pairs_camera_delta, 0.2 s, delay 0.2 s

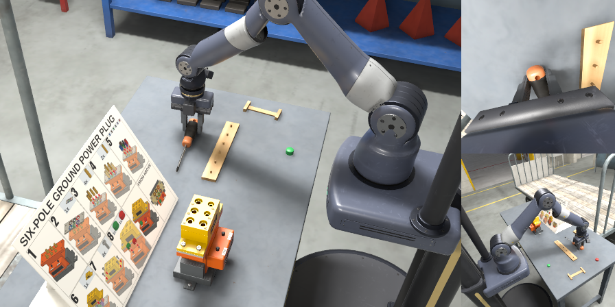R -109 -75 1641, -4 74 67, 98 16 -12, 32. Base. Camera 1893, 4 -74 -68

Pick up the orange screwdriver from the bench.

position x=+5 y=-34 z=-31 rotation rx=+8.3 ry=-0.3 rz=-2.0 grip=-13 | base forward=+0 left=+0 turn_left=+0.0
